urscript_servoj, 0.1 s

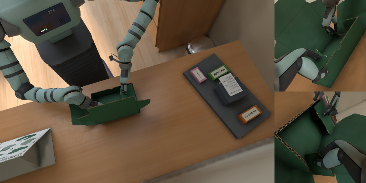R joints 45 19 -38 94 50 -81 14, 535 -15 48, 27 -15 -95, 55 84 2, 0, tips 14 34 104, 18 44 105, 2 42 104. L joints 69 71 -85 120 42 -43 76, 476 172 75, 12 -7 -99, -85 50 -14, 47, tips 17 -28 102, 18 -85 104, 2 -90 103. Torso joints 248. Base. Camera 842 67 983, -31 15 -94, 51 86 -3
servoj([0.7772, 0.3264, -0.6560, 1.6379, 0.8719, -1.4221, 0.2458]) # right
rq_move(255) # right
set_thumb([0.014, 0.034, 0.104]) # right
set_index([0.018, 0.044, 0.105]) # right
set_middle([0.002, 0.042, 0.104]) # right
servoj([1.2092, 1.2446, -1.4775, 2.0982, 0.7371, -0.7551, 1.3238]) # left
rq_move(106) # left
set_thumb([0.017, -0.028, 0.102]) # left
set_index([0.018, -0.085, 0.104]) # left
set_middle([0.002, -0.090, 0.103]) # left
set_torso([0.248])
set_base([0.000, 0.000, 0.0000])

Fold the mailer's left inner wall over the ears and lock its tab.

servoj([0.7760, 0.3261, -0.6579, 1.6362, 0.8753, -1.4227, 0.2456]) # right
set_thumb([0.020, 0.062, 0.089]) # right
set_index([0.016, 0.027, 0.097]) # right
set_middle([0.004, 0.033, 0.099]) # right
servoj([1.1508, 1.2536, -1.4383, 2.1155, 0.6433, -0.7430, 1.3637]) # left
rq_move(142) # left
set_thumb([0.016, -0.027, 0.101]) # left
set_index([0.019, -0.082, 0.105]) # left
set_middle([0.003, -0.085, 0.105]) # left
set_base([0.000, 0.000, 0.0002])
